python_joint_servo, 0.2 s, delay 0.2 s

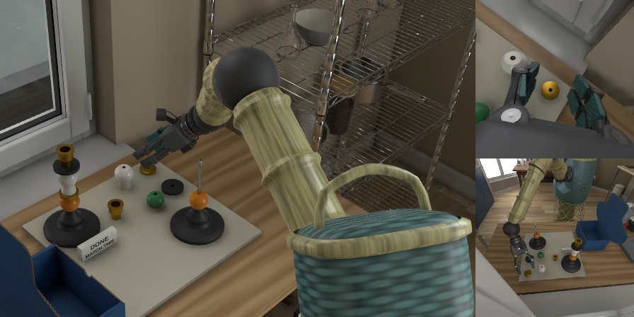R joints 125 24 -34 80 87 -44 67, 858 -706 82, 70 12 -71, 18 -98 0, 63. Torso joints 506. Camera -18 499 1191, 37 -71 -60, -86 -50 7
arm.servo_j([2.188, 0.418, -0.585, 1.394, 1.524, -0.762, 1.165])
arm.gripper.move(0.063)
torso.move(0.506)

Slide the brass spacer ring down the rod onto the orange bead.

arm.servo_j([2.126, 0.434, -0.548, 1.357, 1.561, -0.748, 1.135])
